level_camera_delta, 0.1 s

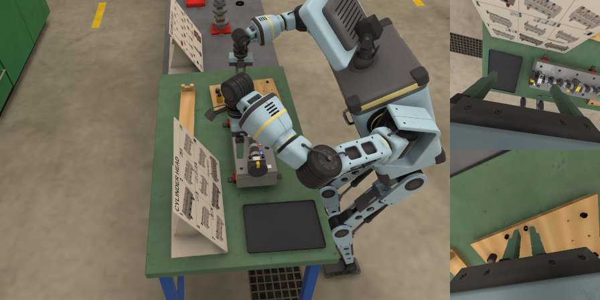R 34 1167 1614, 0 100 1, 100 0 -3, 20. L 9 890 889, 0 100 0, -7 0 100, 110. Base. Camera 1229, -3 72 69, 100 4 0

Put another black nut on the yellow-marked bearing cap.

R501517497500502500500 L500500500 B500500500
